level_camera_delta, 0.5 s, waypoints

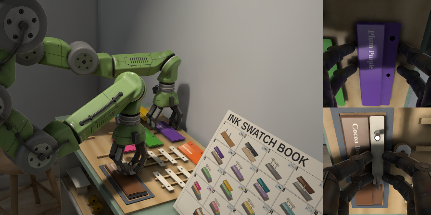R -67 590 954, 0 100 0, 87 0 49, 11, tips 18 -13 145, 18 15 146, -18 14 145, -18 -13 145. L 41 604 1283, 0 100 0, 87 0 49, 64, tips 18 40 147, 18 -40 146, -18 -40 146, -18 40 147. Base. Camera 1368, 2 38 93, 100 -5 0

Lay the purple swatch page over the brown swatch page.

R500500500500500500508t500495500i500505500m500505500r500495500 L500500500500500500475t500485498i500520497m500520497r500480497 B500500500
